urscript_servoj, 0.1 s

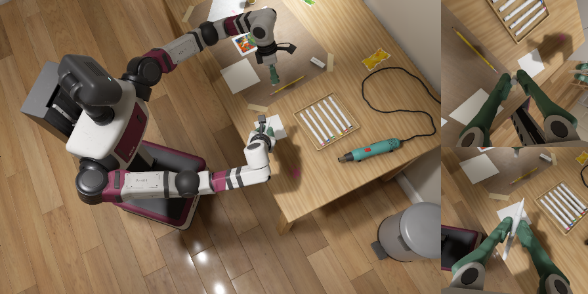R joints 77 -7 32 -130 85 -57, 525 178 905, -5 69 -72, 100 -2 -8, 9. L joints 38 65 72 -100 99 27, 497 382 913, 33 -31 -89, 36 -83 42, 11. Torso joints 606. Camera 643 -309 2147, -19 29 -94, 94 32 -9
servoj([1.3482, -0.1283, 0.5628, -2.2619, 1.4756, -0.9992]) # right
rq_move(231) # right
servoj([0.6634, 1.1413, 1.2651, -1.7502, 1.7327, 0.4639]) # left
rq_move(226) # left
set_torso([0.606])

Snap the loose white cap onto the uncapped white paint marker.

servoj([1.3476, -0.1277, 0.5634, -2.2608, 1.4760, -0.9997]) # right
rq_move(255) # right
servoj([0.7371, 1.0750, 1.2565, -1.6658, 1.7667, 0.4807]) # left
rq_move(255) # left
